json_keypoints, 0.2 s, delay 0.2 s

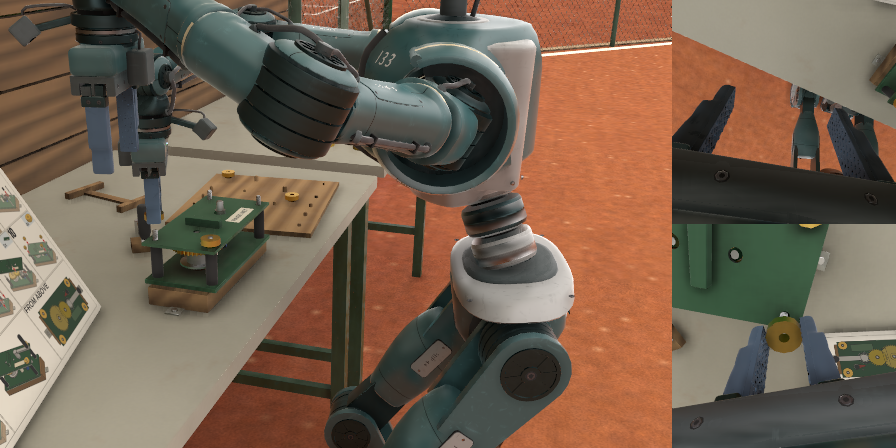R 463 47 145, 0 -1 -100, -23 97 -1, 28. L 417 322 317, 0 0 -100, 0 -100 0, 80. Base. Camera 120 1163 559, 6 -93 -35, -100 -7 2
{"right": {"points": [462.5, 48.0, 265.1, 468.5, 23.8, 145.3, 457.4, 70.6, 144.9]}, "left": {"points": [417.0, 322.2, 436.8, 416.7, 272.1, 316.8, 416.5, 372.1, 316.7]}, "base": [0.0, 0.0, 0.000]}

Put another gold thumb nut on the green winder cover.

{"right": {"points": [462.5, 48.1, 249.4, 467.4, 28.6, 129.5, 458.6, 66.2, 129.2]}, "left": {"points": [416.9, 322.1, 436.9, 416.6, 272.0, 316.9, 416.4, 372.0, 316.8]}, "base": [-0.1, -0.1, 0.000]}
